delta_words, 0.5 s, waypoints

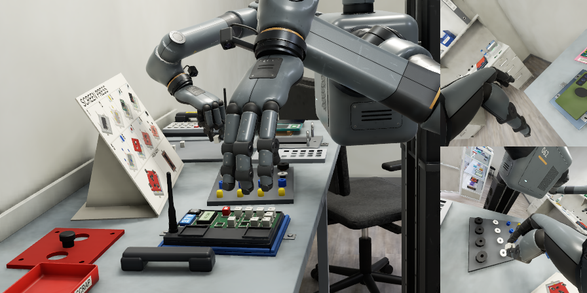R -32 342 1591, 18 98 0, 71 -13 -69, 0, tips 16 33 124, 24 57 125, 6 43 70, -13 41 62. L 31 212 783, 1 100 -2, 41 1 91, 96, tips 17 13 122, 29 -106 123, 6 -107 125, -18 -107 121. Base. Camera 460, -1 23 97, 100 6 0

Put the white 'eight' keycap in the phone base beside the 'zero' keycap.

R right 37 near 199 tipaway 1 ccw 6 tipright 4 close 1t502507498i499493498m500500500r500500500 L right 0t500500500 B500500500
